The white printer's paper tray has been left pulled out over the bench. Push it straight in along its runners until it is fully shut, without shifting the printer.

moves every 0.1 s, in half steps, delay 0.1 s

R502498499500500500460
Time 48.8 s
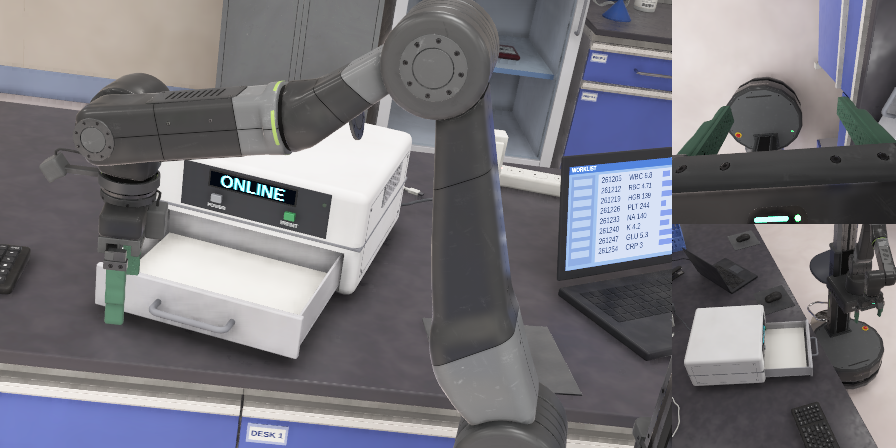C525 R456662523500600500498500600110e532566487

R503500503501506502460
R504502509503516501460
R507504519503524503500
R508508527503532503460
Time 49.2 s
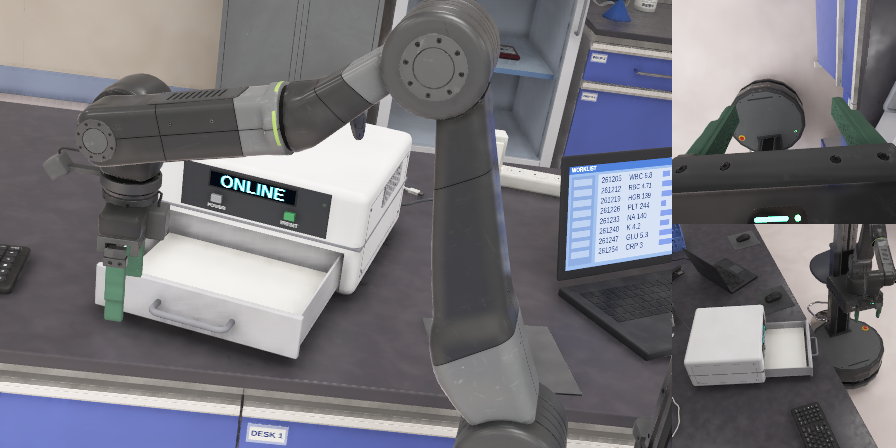C525 R456663525499600501508499600076e533566487

R509510533506536504460
R508510538506538504460
R511512539506538504460
R511514539506536504476
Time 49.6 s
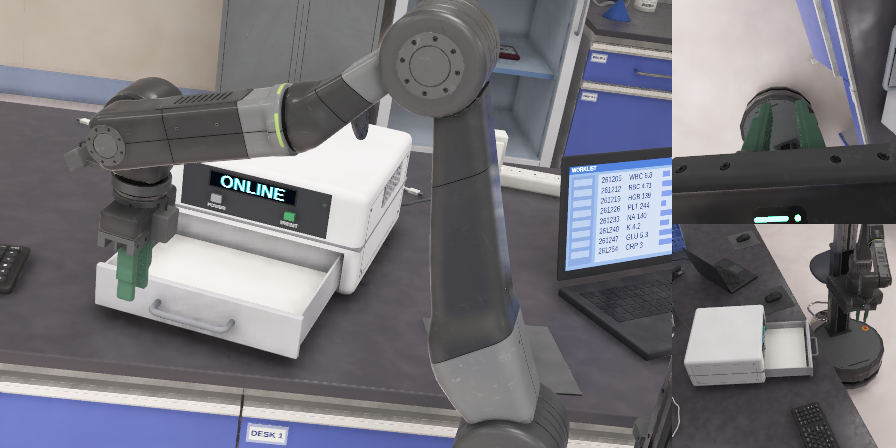C525 R457665532497600505532496595015e532567489

R511514539506536504500
R511512539504538505500
R511514539504538505500
R511514539505536502500
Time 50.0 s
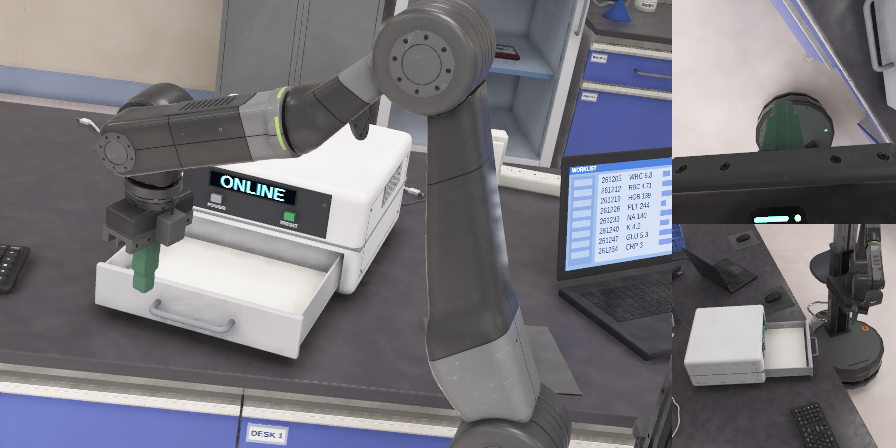C525 R459668541496600509558495582000e531567491

R510516537505536502500
R512516536506538504500
R512516536506538504500
R512518536506536504500
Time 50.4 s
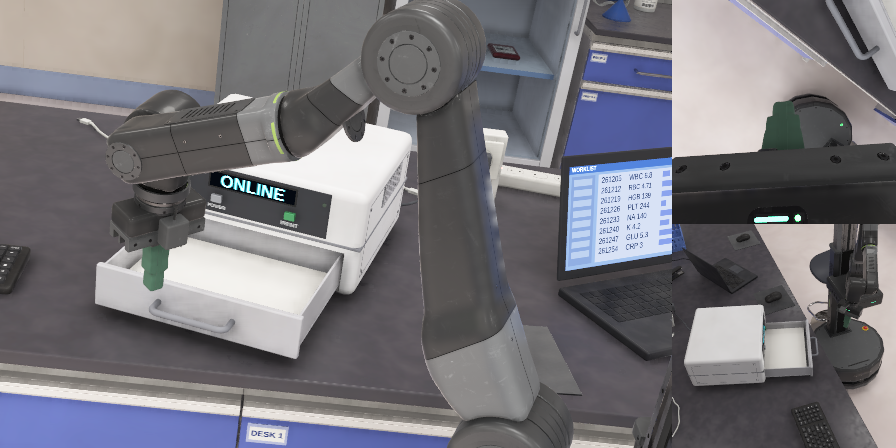C525 R462673550498599514580493559000e529569495

R510518537506536504500
R511518534506536504500
R511520534506538504500
R511522534506538504500
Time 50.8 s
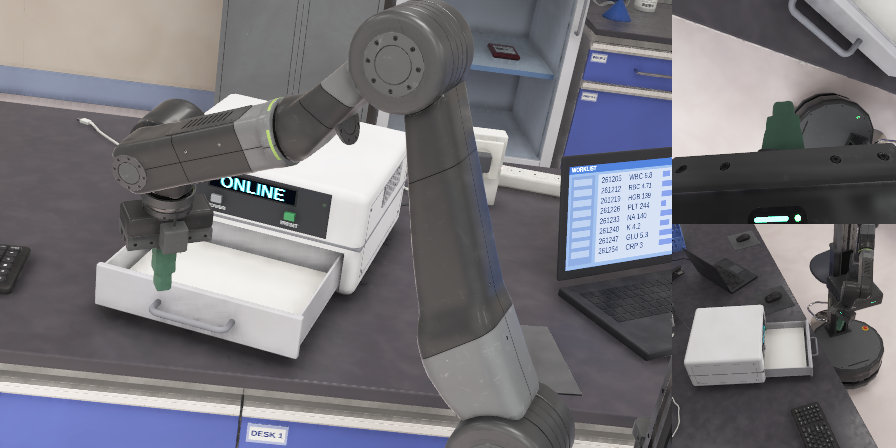C525 R464677558499598519594494535000e526571499

R511522532506536504500
R511524532506536504500
R510524531504538505500
R509524529506538504500
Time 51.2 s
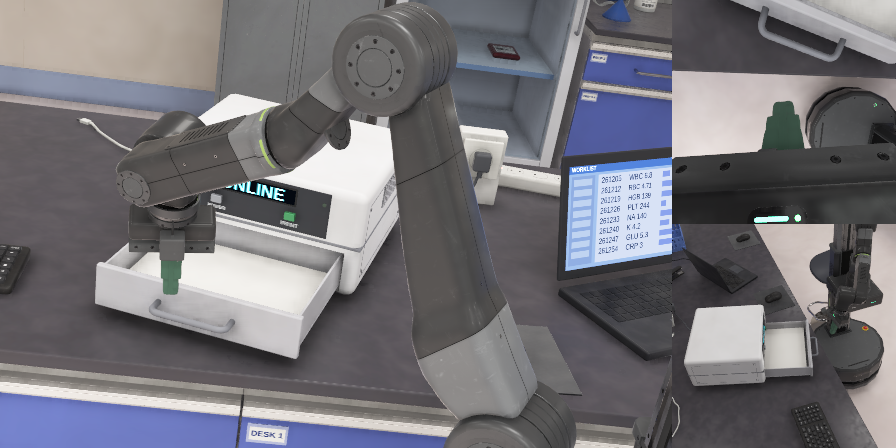C525 R466682565502598522599496511000e523573502

R510524526506536504500
R509524524506536504500
R507520519503532503500
R504516511503526503500
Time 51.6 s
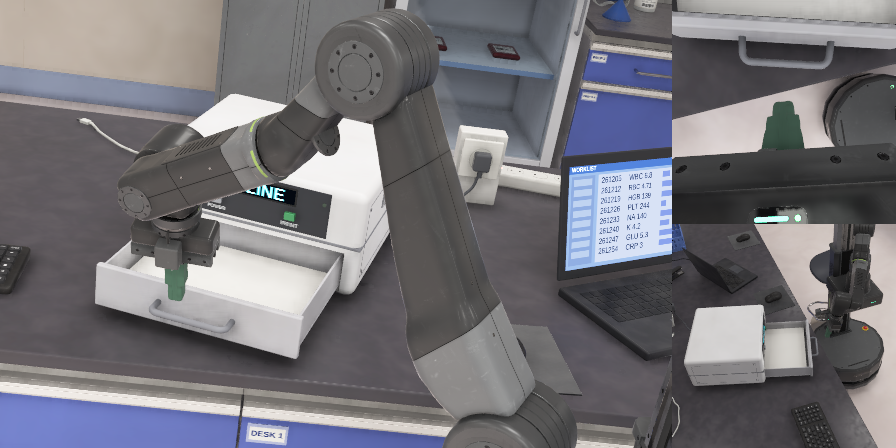C525 R467688571506597524599499483000e519576506

R505508507503518501500
hold
R504498499
hold
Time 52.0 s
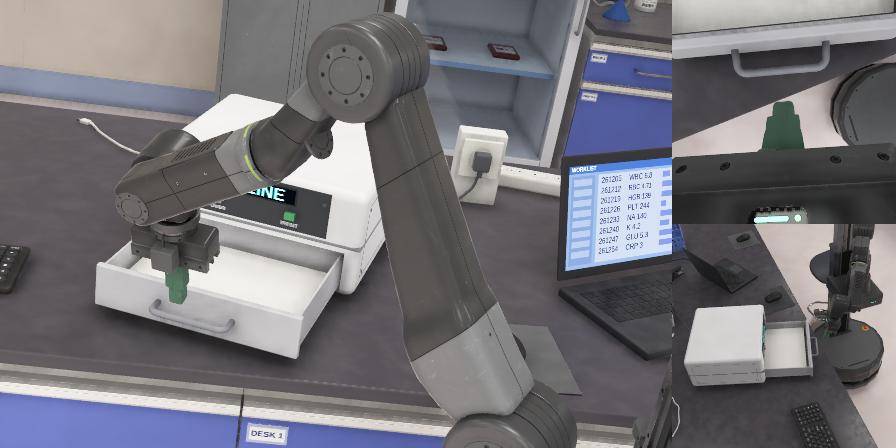C525 R467689572508597525596499473000e517577508

hold
R501498497
hold
R502496495
hold
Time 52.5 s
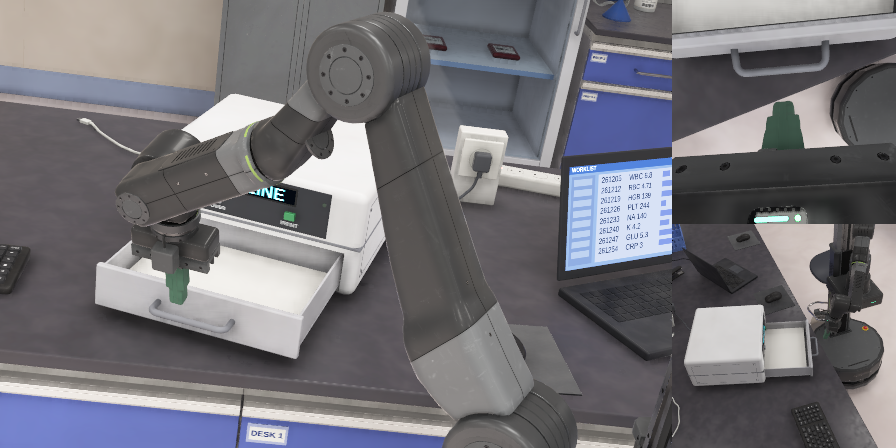C525 R468689572507597525596499473000e518577508

hold
hold
R502514499
R502534499501500502500
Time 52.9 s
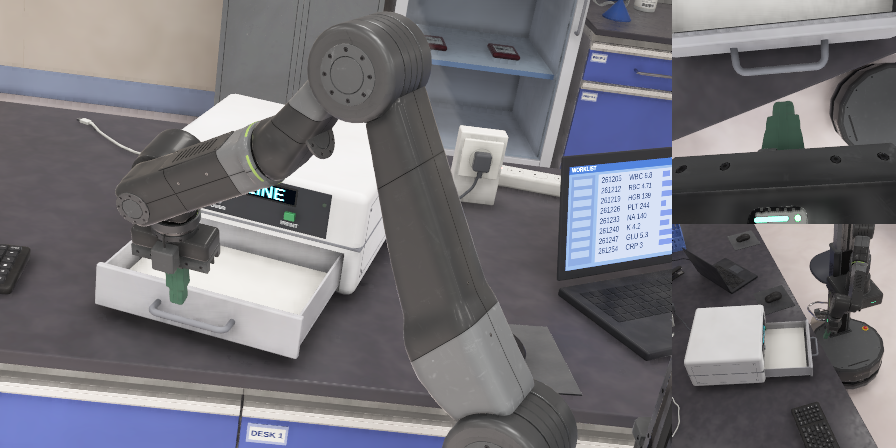C525 R468689572507597525596499473000e518577507

R501554504
R503564507
R506566515
R509560522
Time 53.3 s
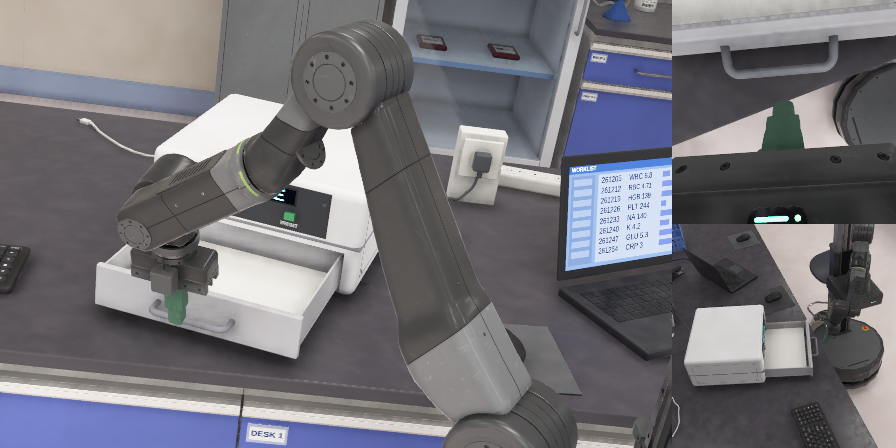C525 R468700573507597525596500473000e513581511

R509542529
R511522534
R513506540
R515500544
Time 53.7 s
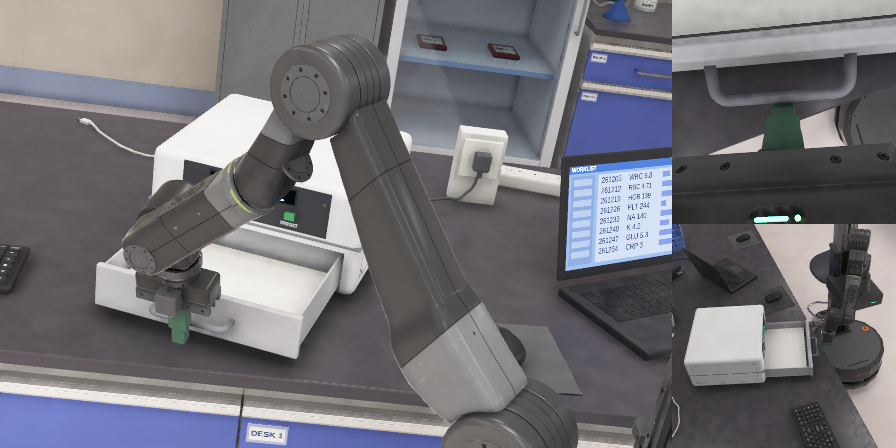C525 R469710579507597525596500473000e509587517

R517498555
R522498567
R526498582
R527498592
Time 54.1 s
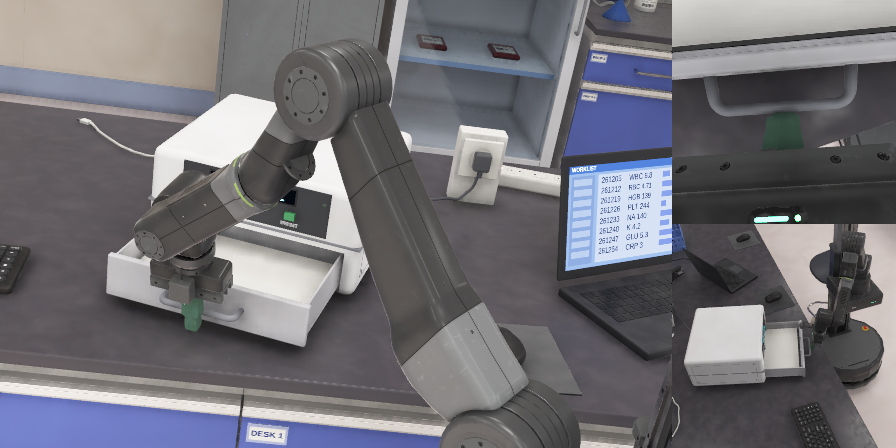C525 R473710591507597525596500473000e510590524

R528496594
R529496592
R527496586
R525498580
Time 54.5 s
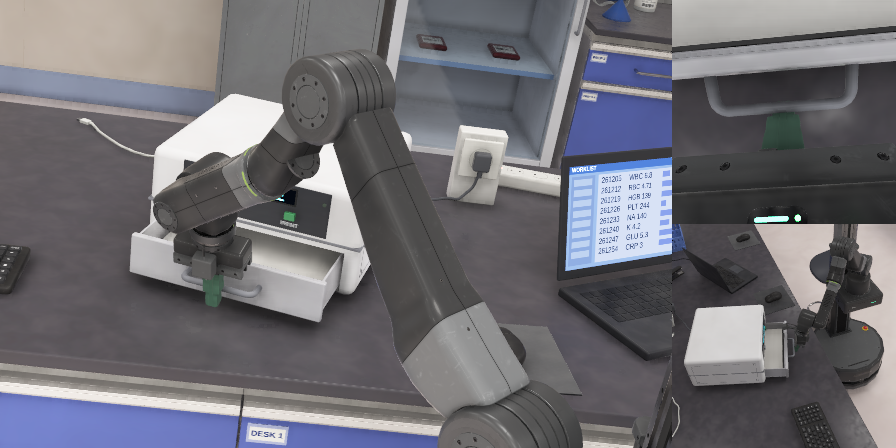C525 R479710614507597524596500473000e513597538

R522498567
R519498555
R513496540
R512498530
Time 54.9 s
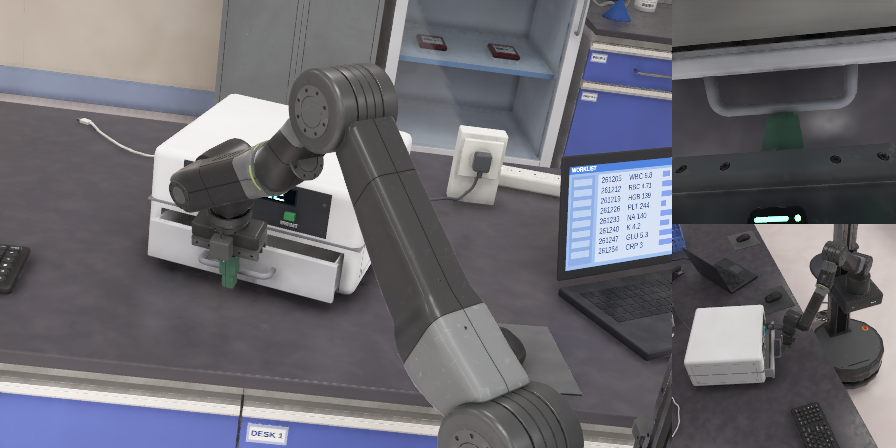C525 R483710626507597524596500473000e514602544

R506498515
hold
hold
hold
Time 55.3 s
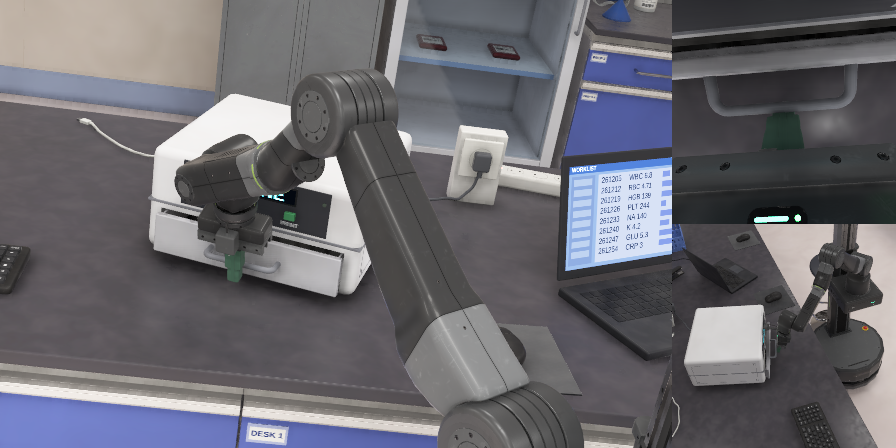C525 R484710631507597525596500473000e515604546

R503498503
R505498507
R506498509
R504498511
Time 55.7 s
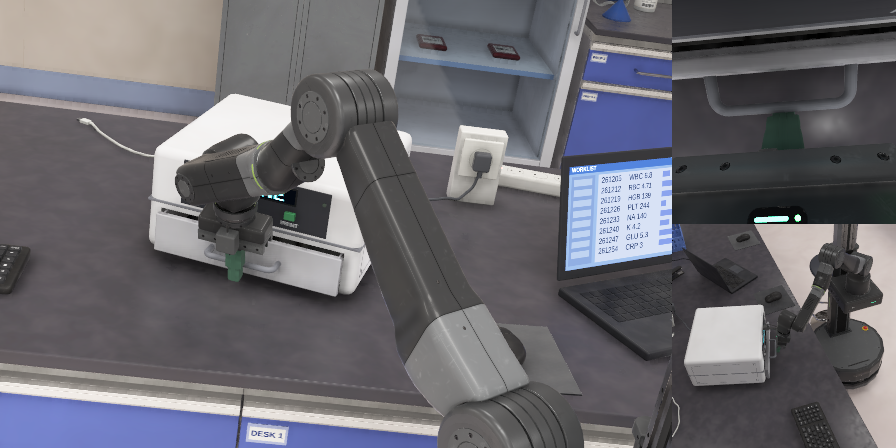C525 R484710631507597525596500473000e515604547

R504498511
R506498509
R502498499500500500500
hold
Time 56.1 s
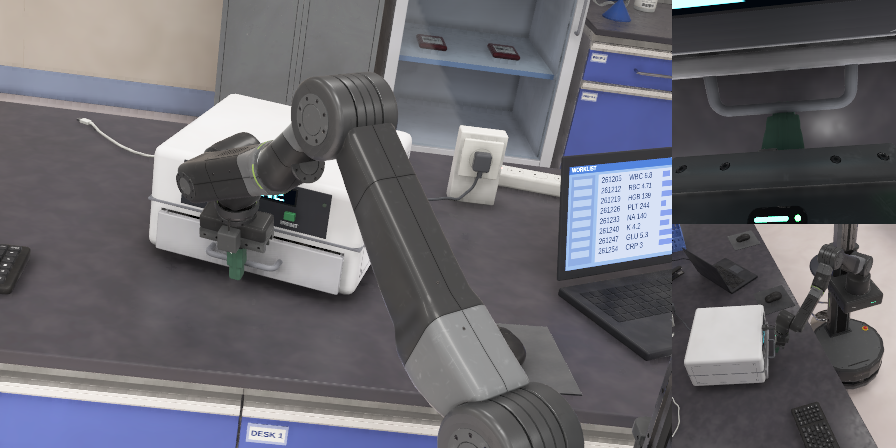C525 R485710633507597524596500473000e515605548

hold
R502498499
hold
hold
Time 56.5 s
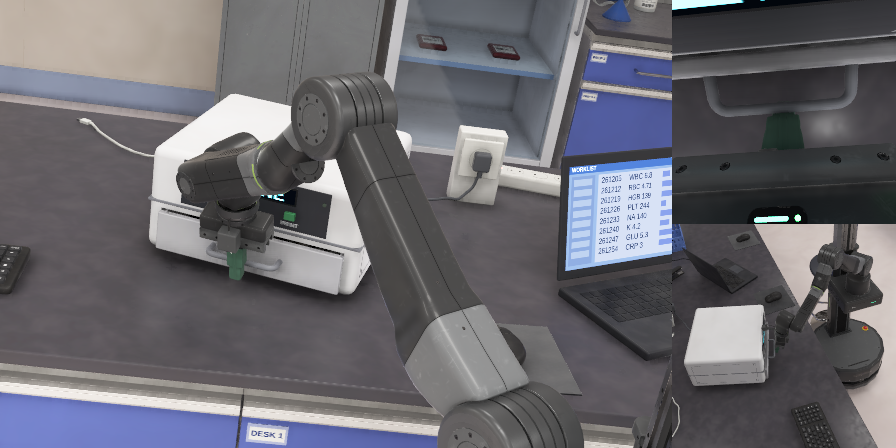C525 R485710633507597524596500473000e515605548

R501496497503502501500
R498494484
R494490468500500500540
R488478453500500500540
R485464446500500500540
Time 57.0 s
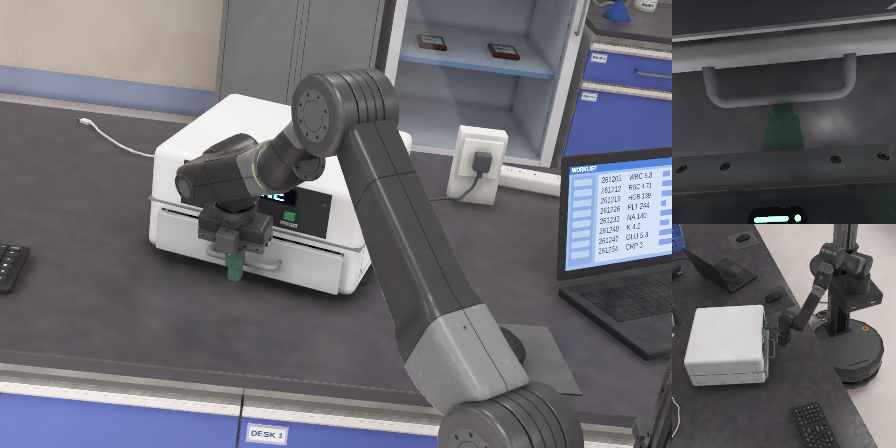C525 R484709630507597525596500472000e515603546

R485446446500500500540
R489436451500500500540
R491432461500500500540
R494436468500500500540
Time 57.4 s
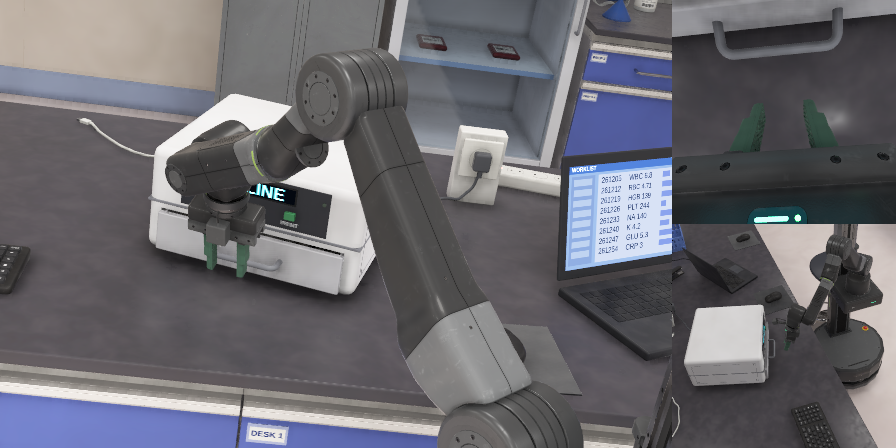C525 R481699619507597525596501472048e516593536

R496448478500500500540
R499462486500500500522
R499480492
hold
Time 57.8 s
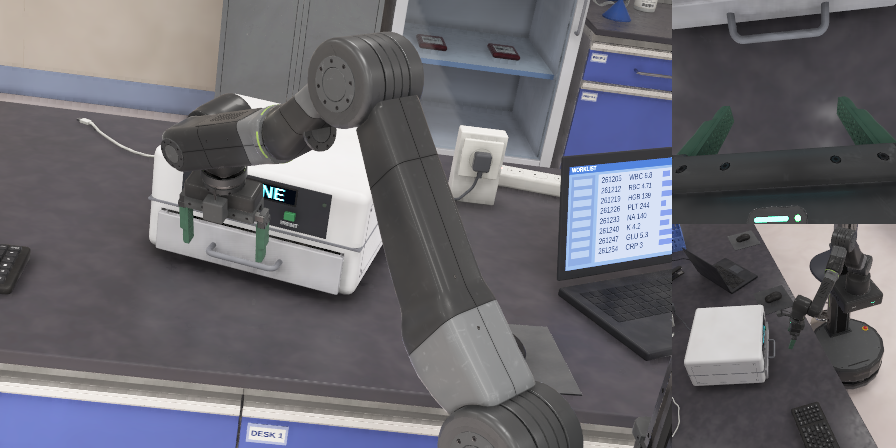C525 R479688614507596526596501472110e519587530

hold
hold
hold
hold
hold
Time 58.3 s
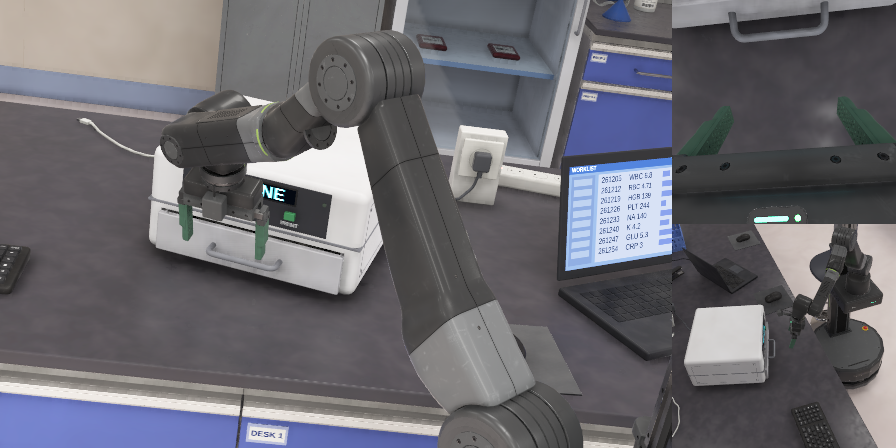C525 R479687614507596525596501472110e519587530

hold
hold
hold
hold
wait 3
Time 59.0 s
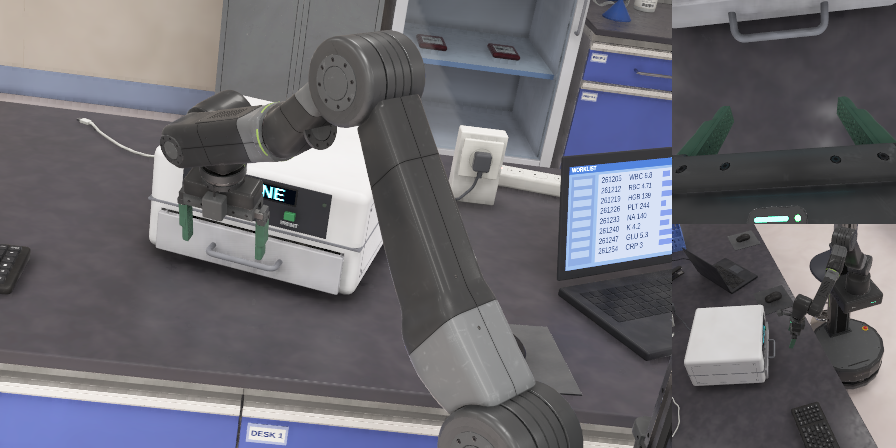C525 R479688614507596525596501472110e519587530

hold
hold
hold
hold
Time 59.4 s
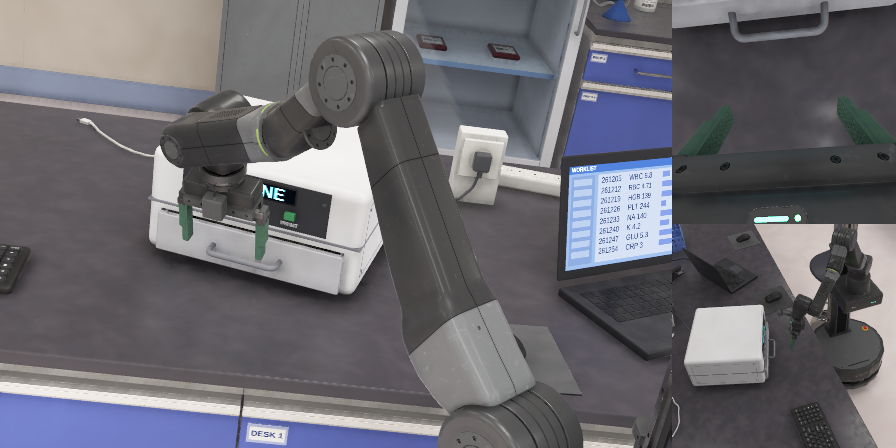C525 R479688614507596525596501472110e519587530

done
